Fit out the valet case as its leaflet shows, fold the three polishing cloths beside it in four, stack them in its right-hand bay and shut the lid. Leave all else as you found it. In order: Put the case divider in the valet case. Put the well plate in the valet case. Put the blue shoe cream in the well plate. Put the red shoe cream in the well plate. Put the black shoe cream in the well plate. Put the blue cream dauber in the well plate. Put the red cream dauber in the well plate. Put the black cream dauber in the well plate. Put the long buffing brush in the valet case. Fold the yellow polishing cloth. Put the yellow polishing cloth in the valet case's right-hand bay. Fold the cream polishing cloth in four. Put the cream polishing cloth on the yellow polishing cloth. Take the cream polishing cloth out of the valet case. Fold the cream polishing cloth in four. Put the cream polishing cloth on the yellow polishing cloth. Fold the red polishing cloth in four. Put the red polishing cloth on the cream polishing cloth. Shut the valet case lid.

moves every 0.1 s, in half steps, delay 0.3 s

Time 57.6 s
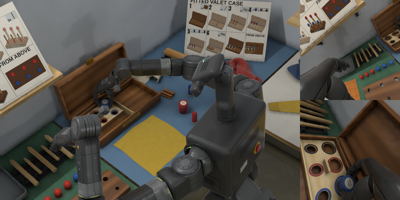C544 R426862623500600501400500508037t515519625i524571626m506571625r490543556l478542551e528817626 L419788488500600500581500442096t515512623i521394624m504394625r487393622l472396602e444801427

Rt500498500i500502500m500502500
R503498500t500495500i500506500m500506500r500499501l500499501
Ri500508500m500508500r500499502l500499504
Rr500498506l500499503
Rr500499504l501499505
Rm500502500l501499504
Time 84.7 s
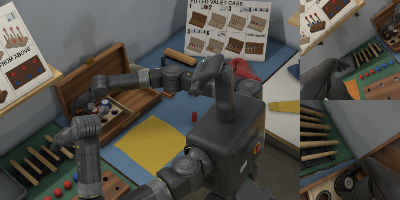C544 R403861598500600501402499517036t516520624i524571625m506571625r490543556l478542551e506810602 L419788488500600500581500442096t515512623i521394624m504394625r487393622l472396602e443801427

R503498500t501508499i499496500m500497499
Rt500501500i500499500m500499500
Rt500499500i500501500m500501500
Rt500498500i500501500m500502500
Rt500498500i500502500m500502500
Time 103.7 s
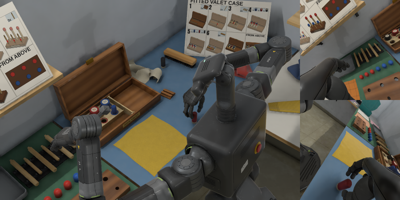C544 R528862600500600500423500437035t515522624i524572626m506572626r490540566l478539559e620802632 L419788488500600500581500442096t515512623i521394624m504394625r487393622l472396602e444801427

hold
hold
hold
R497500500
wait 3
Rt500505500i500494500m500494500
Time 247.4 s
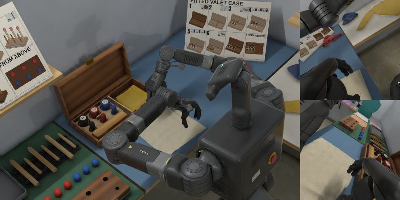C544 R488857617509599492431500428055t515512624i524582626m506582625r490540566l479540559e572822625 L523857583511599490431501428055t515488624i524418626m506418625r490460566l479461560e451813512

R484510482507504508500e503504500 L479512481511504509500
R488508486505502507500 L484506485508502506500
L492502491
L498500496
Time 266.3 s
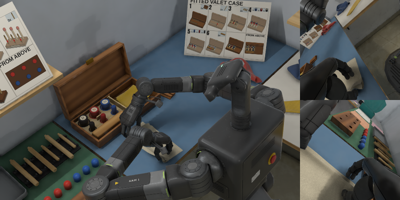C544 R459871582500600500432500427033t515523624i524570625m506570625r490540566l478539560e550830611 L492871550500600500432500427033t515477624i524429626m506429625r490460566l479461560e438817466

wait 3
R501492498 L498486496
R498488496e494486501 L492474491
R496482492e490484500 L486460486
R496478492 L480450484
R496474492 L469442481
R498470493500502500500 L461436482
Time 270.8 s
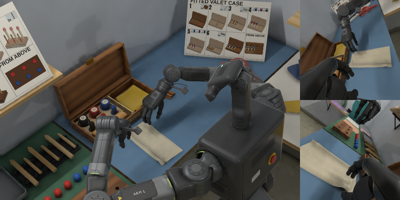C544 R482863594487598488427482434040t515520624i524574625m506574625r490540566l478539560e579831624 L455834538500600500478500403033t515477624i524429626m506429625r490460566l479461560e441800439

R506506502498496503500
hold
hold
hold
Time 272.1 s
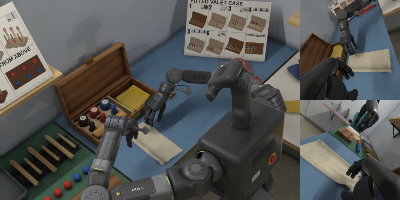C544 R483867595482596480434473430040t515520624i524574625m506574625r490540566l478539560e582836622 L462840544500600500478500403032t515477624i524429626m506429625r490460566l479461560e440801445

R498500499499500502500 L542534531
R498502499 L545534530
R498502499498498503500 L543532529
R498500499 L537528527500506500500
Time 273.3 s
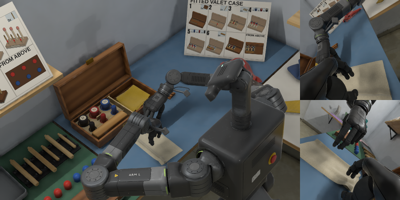C544 R481869594478594475436467431040t515520624i524574625m506574625r490540566l478539560e581839620 L484859562500600500459500409032t515477624i524429626m506429625r490460566l479461560e437809470

R497502498 L522518517501524498500
R498502496 L522520517501524498500
R499502494 L520520516502522501500
R499502494 L514528511500516500500
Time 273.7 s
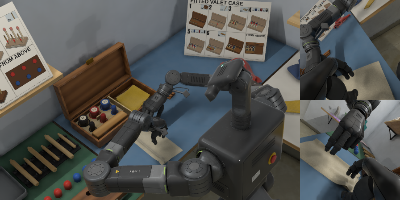C544 R480869594477594475436466431040t515520624i524574625m506574625r490540566l478539560e580839620 L488863566500600500443500418032t515477624i524429626m506429625r490460566l479461560e438811477

R498500496 L509534505500510500500
R498500496 L504532501
L503524500
L501514498
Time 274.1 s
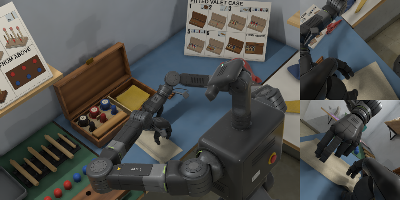C544 R480870593477594475436466431040t515520624i524574625m506574625r490540566l478539560e580840619 L492869569500600500433500426032t515477624i524429626m506429625r490460566l479461560e439815483

hold
L500502497
hold
Lm501500500
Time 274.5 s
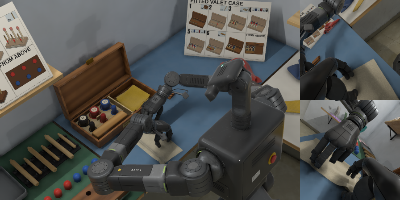C544 R479870593477594475436466431040t515520624i524574625m506574625r490540566l478539560e580840619 L492873569500600500432500427032t515477624i524430626m506429625r490460566l479461560e440818484

Li500500499
hold
R498498499
hold
R500498497 Lt500497500m500501500
Lt501493499i500502500m499503499r500500497l500500498
Lt501492499m499504499l501500497
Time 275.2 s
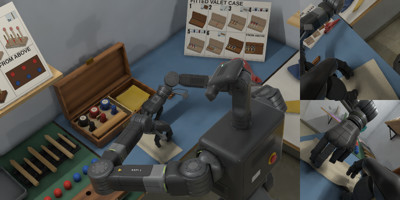C544 R479870593477594475436466431040t515520624i524574625m506574625r490540566l478539560e579840619 L492873569500600500432500427032t515477624i524430625m507430625r490460566l479461560e440818483

Lt500495499r500500497
Lt499500500m500501500r500500497l501500497
R500498497 Lm500500501r500500497
R498498496 Lt500503501r500499498l500499499
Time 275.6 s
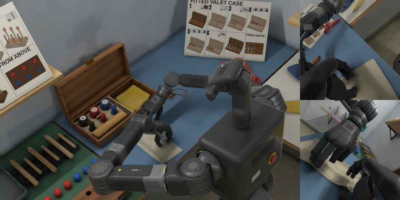C544 R479870593477594475436466431040t515520624i524574625m506574625r490540566l478539560e579840619 L492873569500600500432500427023t516470623i524431625m506433624r490460564l479461558e440818483

R495498493 Ll499499500
R493498489 Lr499500501l500499501
R491498488 Lr499500502l500500502
R490496487 Lt500501500r500500502
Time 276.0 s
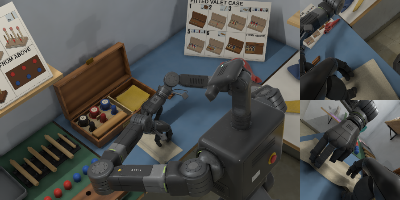C544 R479870593477594475436466431040t515520624i524574625m506574625r490540566l478539560e579840619 L492873569500600500432500427024t515472624i524432625m506433625r491459561l479461555e440818483

R490496487 Lr500500502
R490498487 Ll500500501
R491498488
R493498489 Lr500500501
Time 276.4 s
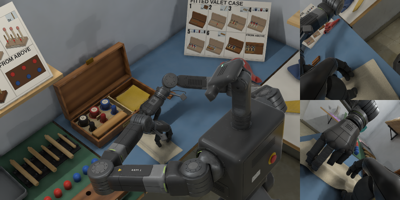C544 R476870590477594475436466431040t515520624i524574625m506574625r490540566l478539560e577840618 L492873569500600500432500427025t515473624i524432625m506433625r490459563l479460557e440818483

R495498491
R496498492 Ll501500501
R497498495
hold
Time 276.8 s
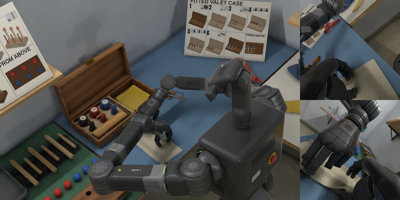C544 R475870588477594475436466431040t515520624i524574625m506574625r490540566l478539560e575841618 L492873569500600500432500427026t515473624i524432625m506433625r490459564l478460558e440818483

hold
R498498499
R496498499
R490496500
R486496499
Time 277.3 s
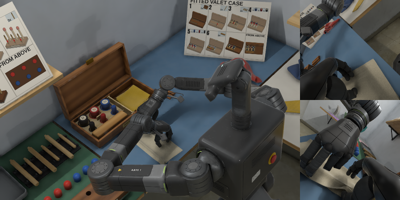C544 R474870588477594475436466431040t515519624i524574625m506574625r490540566l478539560e574841617 L492873569500600500432500427026t515473624i524432625m506433625r490459565l479461559e440818483

R483496502
R483498505
R484498510
R486498512e484492500
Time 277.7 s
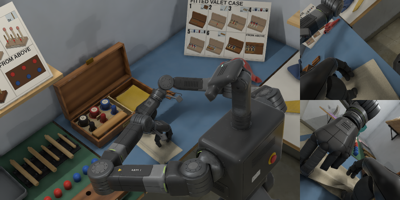C544 R472870588477594475436466431040t515519624i524574625m506574625r490540566l478539560e572840617 L492873569500600500432500427026t515473624i524432625m506433625r490459565l479461559e440818483

R486496512e487490500 Le499494502
R487496510
R492496507
R495498503
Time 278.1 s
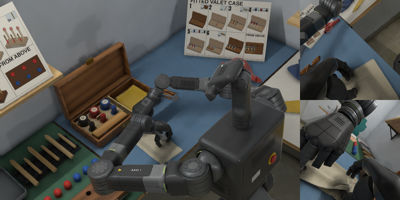C544 R468870590478594474436466431040t515519624i524574625m506574625r490540566l478539560e569840616 L492873569500600500432500427026t515473624i524432625m506433625r490459565l479461559e440818483

R498498503
hold
hold
hold
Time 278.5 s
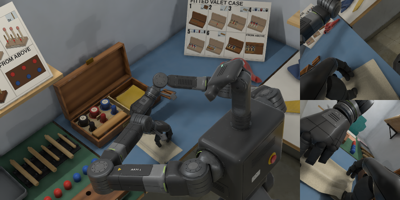C544 R466870592477594475436466431040t515519624i524574625m506574625r490540566l478539560e566838616 L492873569500600500432500427026t515473624i524432625m506433625r490459565l479461559e440817484

R505498504
R507498508
R510498513
R515498517
R517498521
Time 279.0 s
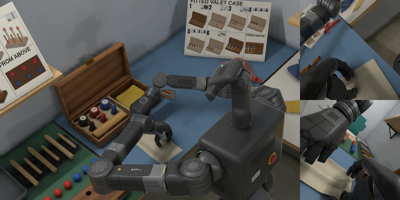C544 R466870592477594475436466431040t515519624i524574625m506574625r490540566l478539560e566838616 L492873569500600500432500427026t515473624i524432625m506433625r490459565l479461559e440817484

R518498522
R522498514
R523498506
R523498493
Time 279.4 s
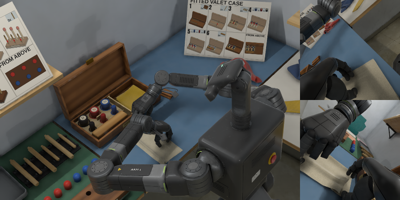C544 R468870596477594475436466431040t515519624i524574625m506574625r490540566l478539560e568838617 L492873569500600500432500427026t515473624i524432625m506433625r490459565l479461559e440817484

R522500485
R520500478499500502500
R514500476
R503498474
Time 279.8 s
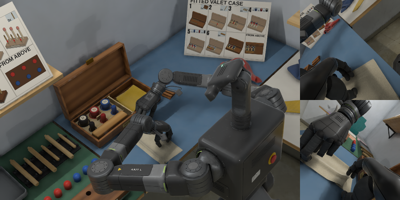C544 R473870598477594475436466431040t515519624i524574625m506574625r490540566l478539560e573839618 L492873569500600500432500427025t515473624i524432625m506433625r490459565l479461559e440817484

R491498473
R491498473
R495498473e494496501
R506498477
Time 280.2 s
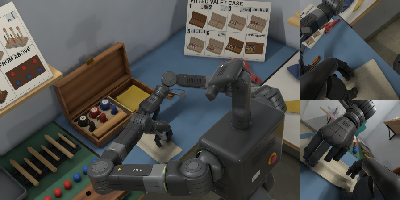C544 R476870593477594474436465431040t515519624i524574625m506574625r490540566l478539560e576840618 L492873569500600500432500427025t515473624i524432625m506434625r490459565l479461559e440817484

R513498480
R515498484
R511498489
hold
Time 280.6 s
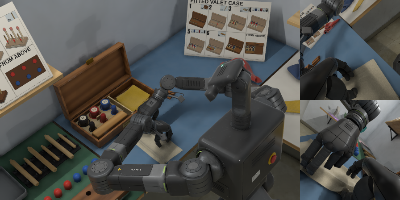C544 R474870588477594474436465431040t515519624i524574625m506574625r490540566l478539560e575840618 L492873569500600500432500427025t515473624i524432625m506433625r490459565l479461559e440817484

hold
R501498498
hold
hold
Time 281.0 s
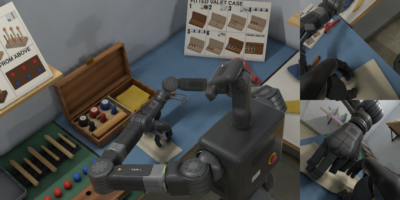C544 R477870586477594474436465431040t515519624i524574625m506574625r490540566l478539560e578841618 L492873569500600500432500427025t515473624i524432625m506433625r490459565l479461559e440817484

R503498500t500506500i500495500m500495500
hold
R506500499t500506500i500495500m500495500
R506500499t500505500i500495500m500495500
Rt500504500i500495500m500495500
R503498500t500504500i500494500m500495500
R506500499t500504500i500494500m500495500
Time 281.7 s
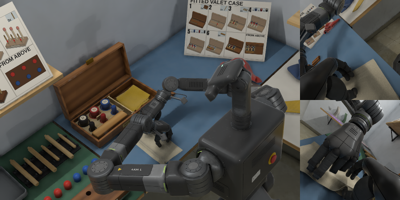C544 R477871586477594474436465431029t515525625i524569625m506570625r490540566l478539560e578841618 L492873569500600500432500427025t515473624i524432625m506433625r490459565l479461559e440817484

R506500499t500504500i500494500m500495500
R504498501t500505500i500494500m500495500
R504498501t500505500i500494500m500495500
Rt500505500i500494500m500495500
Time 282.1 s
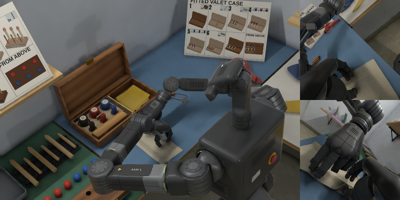C544 R478871586477594474436465431018t515530625i524562626m506563625r490540566l478539560e579841618 L492873569500600500432500427025t515473624i524432625m506433625r490459565l479461559e440817484

Rt500505500i500494500m500495500
Rt499505500i500494499m500495500
Rt499505500i500493499m500495500
Rt500506500m500495500
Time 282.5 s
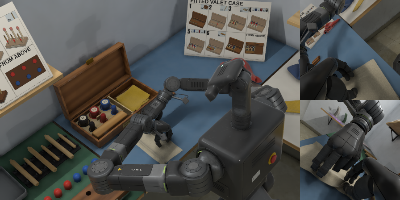C544 R479871586477594474436465431005t516536625i524555626m506557625r490540566l478539560e580841619 L492873569500600500432500427025t515473624i524432625m506434625r490459565l479461559e440817484

Rt500508500m500494500
Rt500507499m500498499
Rt501514495i497494498m499494497r500500499l501501499
Rt502524491i496490496m499488494r500500497l501500497
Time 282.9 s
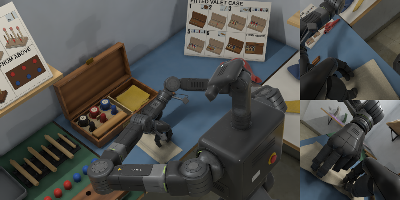C544 R479871586477594474436465431000t515538626i525549625m506552626r490540566l478539560e580841619 L492873569500600500432500427025t515473624i524432625m506434625r490459565l479461559e440817484

Rt503529489i495488495m499485493l501500497
Rr500500497l501500497
Rr500500497l501500497
Rm501488493r500500497 L500492497
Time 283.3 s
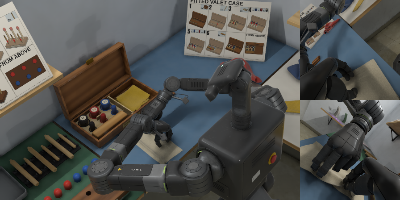C544 R479871586477594474436465431000t514540626i524548625m507551626r490540565l479539558e580841619 L492873569500600500432500427025t515473624i524432625m506434625r490459565l479461559e440817484

Rr500500497l500500498 L498478496
Rr500500497l500500498 L495460491
R501498498l500501498 L491446485t500504500i500498500m500496500r500500501l500500501
Rr500501498 L481442475i500498500
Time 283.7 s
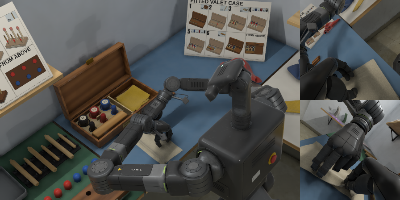C544 R479871586477594474436465431000t513541626i521549625m504549626r490540561l479539555e580841619 L492873569500600500432500427026t515473624i524432625m506433625r490459565l479461559e440817484

Rl500501499 L470442461t500503500i500498501
Rr500501499l500501499 L460446448
Rr499501499 L455446444
Rl500501499 L454448446500496500500e495470432
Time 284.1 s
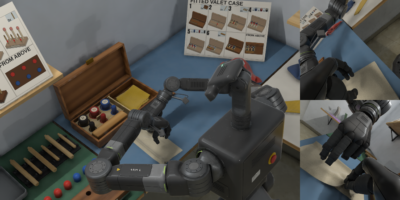C544 R479871586477594474436465431000t515541626i521549625m508549626r490540558l479540552e580841619 L490863566500600500432500427031t515476624i524430625m506430625r490459565l479461559e438813480

Rr500501499 L456452450500492500500
Rr500501499 L455456454498484499500
L452460460498476499500
Rr500501499 L451464462499470502500
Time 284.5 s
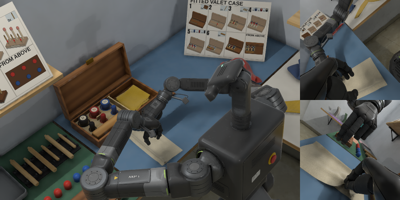C544 R479871586477594474436465431000t515541626i521549625m508549626r490541557l479541551e580841619 L480852555500600501433500426032t515477624i524429626m506429625r490459566l479461560e437807466

L450464463499468502500
L453466466500468500500
L458470469500470500500
L464474474500474500500
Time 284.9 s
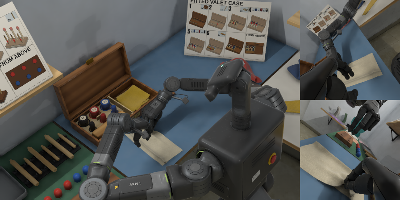C544 R478871586477594474436465431000t515541626i521549625m508549626r490542556l478542551e580841619 L470844547500600501445500416032t515477624i524429626m506429625r490459566l479461560e438803452

L474480482500482500500
L484486488499488502500
hold
hold
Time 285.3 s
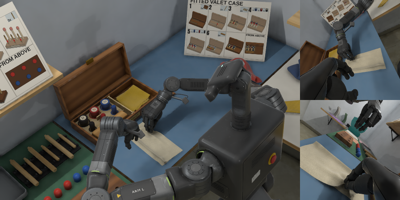C544 R478871586477594474436465431000t515541626i521549625m508549626r490543556l478541551e580841619 L461838540500600501465501406032t515477624i524429626m506429625r490459566l479461560e440801442

hold
R501494498
R501490498
R502484497
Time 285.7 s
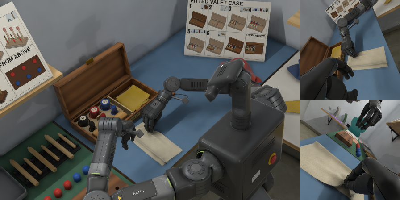C544 R478871586477594474436465431000t515541626i521549625m508549626r490543556l478541551e580841619 L458836538499600500470500405032t515477624i524429626m506429625r490459566l479461560e441800440

R502480497
R501476496
R499476494
R499476494
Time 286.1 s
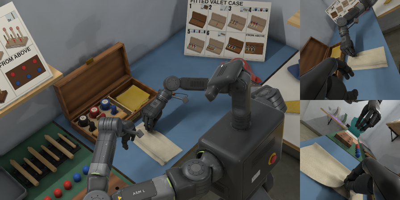C544 R478869586477594474436465431000t515541626i521549625m508549626r490543556l478541551e579841619 L458836538499600500470500405032t515477624i524429626m506429625r490459566l479461560e441800440

R501474493
R499474492
R497476490
R497478490
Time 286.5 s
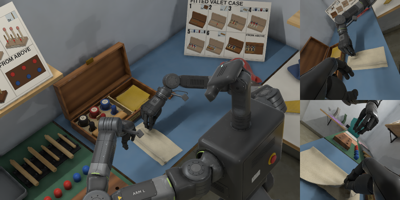C544 R478864585477594474436465431000t515541626i521549625m508549626r490543556l478541551e579839620 L458836538499600500470500405032t515477624i524429626m506429625r490459566l479461560e441800440

R499480492
R499484494
R501488496
R500492497
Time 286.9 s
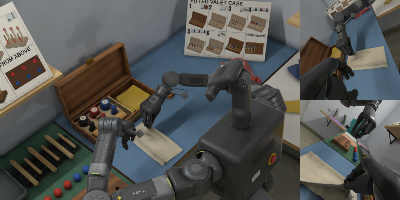C544 R477860583477594474436465431000t515541626i521549625m508549626r490543556l478541551e577837620 L458836538499600500470500405032t515477624i524429626m506429625r490459566l479461560e441800440

R501496498
hold
hold
hold
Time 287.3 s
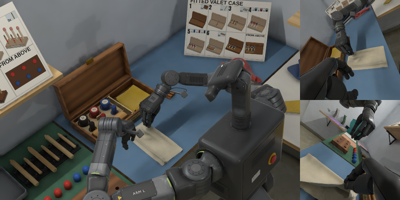C544 R477858582477594474436465431000t515541626i521549625m508549626r490543556l478541551e576836620 L458836538499600500470500405032t515477624i524429626m506429625r490459566l479461560e441800440

hold
R504498501
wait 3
R500494497
R497490495
R493484492
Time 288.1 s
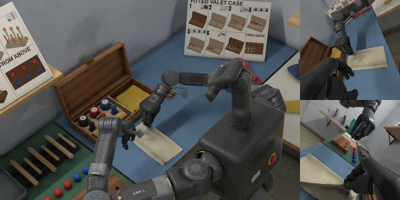C544 R477858582477594474436465431000t515541626i521549625m508549626r490543556l478541551e577836620 L458836538499600500470500405032t515477624i524429626m506429625r490459566l479461560e441800440

R490480490
R489478489504500498500
R489480489505500497500
R489484489507500495500
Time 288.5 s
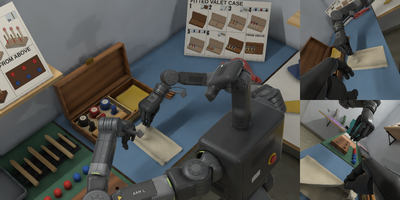C544 R476856581477594474436465431000t515541626i521549625m508549626r490543556l478541551e575836620 L458836538499600500470500405032t515477624i524429626m506429625r490459566l479461560e441800440

R490488490508500493500
R492490491508500493500e478474503
R492490491509500492500e476474501
R492492491509500492500
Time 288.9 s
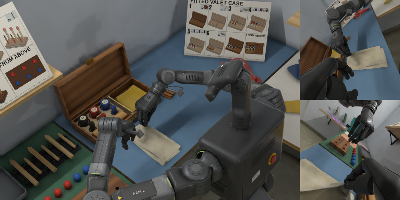C544 R473853579480595478435470430000t515541626i521549625m508549626r490543556l478541551e571833620 L458836538499600500470500405032t515477624i524429626m506429625r490459566l479461560e441800440

R493492489509500492500
R493492489508500493500
R493492492508500493500
R495494493507500495500
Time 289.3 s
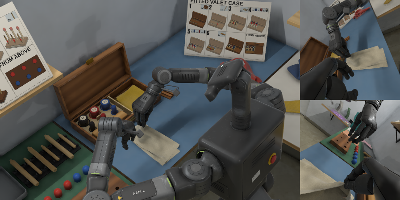C544 R471852577485598484434478428000t515541626i522549625m508549626r490543556l478541551e566828620 L458836538499600500470500405032t515477624i524429626m506429625r490459566l479461560e441800440

R497496495505500497500
hold
hold
hold
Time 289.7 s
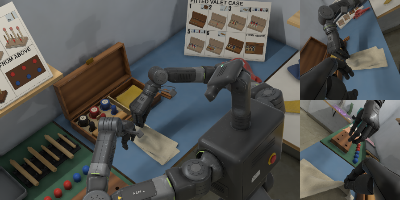C544 R469851575490599489433485427000t515541626i522549625m508549626r490543556l478541551e561825620 L458836538499600500470500405032t515477624i524429626m506429625r490459566l479461560e441800440

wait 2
L512502507
L525508517
L539514525e491498531
L548518533e489498540
